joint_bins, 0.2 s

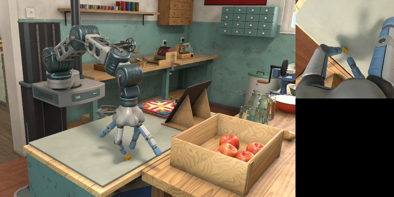R joints 45 -38 57 61 0 62 -104, 682 -182 56, 0 0 -100, -12 99 0, 28, tips 0 -24 157, 124 0 138, 0 23 158, -124 0 138. Torso joints 590. Base. Camera 1312 -853 507, -61 74 -28, 77 64 3

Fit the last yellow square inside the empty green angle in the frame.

128 129 131 128 128 125 127 43 128 128 128 128 128 128 128 128 128 128 128 128 128 128 128 128
